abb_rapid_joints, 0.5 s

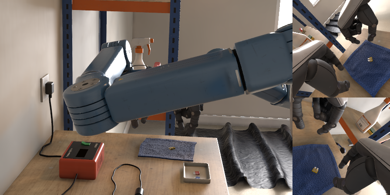R joints 49 24 -61 118 20 -106 73, 662 -24 71, 1 0 -100, 99 -15 1, 17, tips 22 40 176, 22 94 178, 9 62 105, -14 57 94, -30 55 84. L joints 65 43 -66 97 85 -63 -21, 746 122 103, 0 0 -100, -37 93 0, 21, tips 21 -37 177, 22 -96 178, 9 -62 105, -14 -57 94, -31 -56 84. Torso joints 422. Camera -475 1171 589, 73 -64 -24, -66 -75 3
T_ROB_R: MoveAbsJ [49.1,23.9,-61.3,118.0,19.9,-106.4,73.0], vmax, fine, tool0;
T_ROB_R: g_MoveTo 16.8;
T_ROB_R: Set_thumb [21.7,39.6,176.2];
T_ROB_R: Set_index [21.7,93.7,178.1];
T_ROB_R: Set_middle [9.0,61.8,105.4];
T_ROB_R: Set_ring [-14.1,56.9,93.7];
T_ROB_R: Set_little [-29.9,55.1,84.1];
T_ROB_L: MoveAbsJ [65.0,42.7,-65.8,97.2,85.2,-63.5,-21.3], vmax, fine, tool0;
T_ROB_L: g_MoveTo 20.8;
T_ROB_L: Set_thumb [21.0,-36.8,176.7];
T_ROB_L: Set_index [21.7,-95.7,177.9];
T_ROB_L: Set_middle [8.9,-62.0,105.5];
T_ROB_L: Set_ring [-14.1,-57.2,94.0];
T_ROB_L: Set_little [-30.6,-55.7,84.2];
Set_torso [421.8];

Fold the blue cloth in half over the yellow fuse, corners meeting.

T_ROB_R: MoveAbsJ [48.9,26.6,-60.3,119.5,21.6,-103.9,70.3], vmax, fine, tool0;
T_ROB_R: g_MoveTo 21.2;
T_ROB_R: Set_thumb [21.6,36.5,176.8];
T_ROB_R: Set_index [21.1,96.6,178.5];
T_ROB_R: Set_middle [8.8,61.7,105.7];
T_ROB_R: Set_ring [-14.4,57.0,94.1];
T_ROB_R: Set_little [-29.4,55.0,84.3];
T_ROB_L: MoveAbsJ [65.9,33.6,-66.1,86.4,92.3,-68.9,-40.8], vmax, fine, tool0;
T_ROB_L: g_MoveTo 20.6;
T_ROB_L: Set_thumb [20.8,-36.7,176.8];
T_ROB_L: Set_index [20.9,-96.2,178.1];
T_ROB_L: Set_middle [8.8,-61.9,105.7];
T_ROB_L: Set_ring [-14.2,-56.8,93.9];
T_ROB_L: Set_little [-30.1,-55.7,84.2];
